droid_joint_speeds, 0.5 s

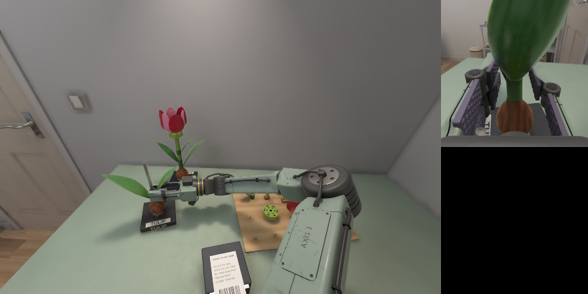R joints 29 103 -120 103 37 52 48, 606 355 136, -36 93 1, 93 36 -2, 36. Torso joints 618. Base. Head 14 31. Camera 243 22 590, 83 21 -52, 24 -97 0

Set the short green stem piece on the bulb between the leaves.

[0.32, 0.22, 0.04, -0.02, -0.40, 0.15, 0.46, 0.73, 0.001, 0.000, 0.000, 0.000, 0.00, 0.00]
